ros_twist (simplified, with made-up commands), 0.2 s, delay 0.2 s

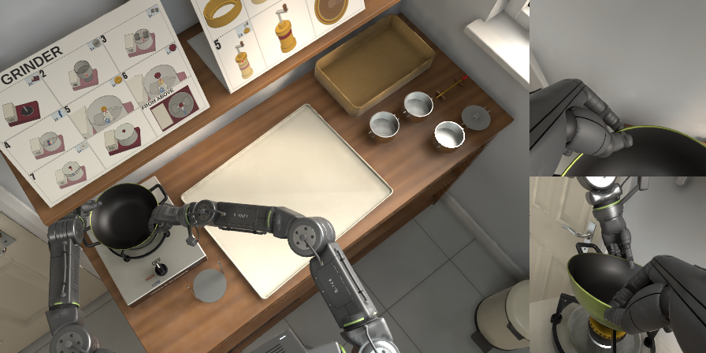R 577 228 205, -8 53 -84, 62 69 38, 0, tips 14 37 103, 14 46 105, 6 38 52, -9 36 47, -18 35 42. L 703 373 202, 31 -66 -69, -62 -69 38, 0, tips 13 -34 105, 14 -44 105, 6 -38 53, -9 -36 47, -18 -35 43. Base. Camera 73 39 1629, 37 -10 -92, -28 -96 -1

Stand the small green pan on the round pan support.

right_twist: {linear: {x: 0.003, y: -0.004, z: -0.018}, angular: {x: 0.00, y: 0.00, z: 0.01}}
right_gripper: {position: 0.000}
right_thumb: {thumb_x: 0.000, thumb_y: 0.000, thumb_z: 0.000}
right_index: {index_x: 0.000, index_y: 0.000, index_z: 0.000}
right_middle: {middle_x: 0.000, middle_y: 0.000, middle_z: 0.000}
right_ring: {ring_x: 0.000, ring_y: 0.000, ring_z: 0.000}
right_little: {little_x: 0.000, little_y: 0.000, little_z: 0.000}
left_twist: {linear: {x: 0.000, y: 0.002, z: -0.019}, angular: {x: 0.00, y: 0.00, z: 0.01}}
left_gripper: {position: 0.000}
left_thumb: {thumb_x: 0.000, thumb_y: 0.000, thumb_z: 0.000}
left_index: {index_x: 0.000, index_y: 0.000, index_z: 0.000}
left_middle: {middle_x: 0.000, middle_y: 0.000, middle_z: 0.000}
left_ring: {ring_x: 0.000, ring_y: 0.000, ring_z: 0.000}
left_little: {little_x: 0.000, little_y: 0.000, little_z: 0.000}
cmd_vel: {linear: {x: 0.000, y: 0.000}, angular: {z: 0.00}}
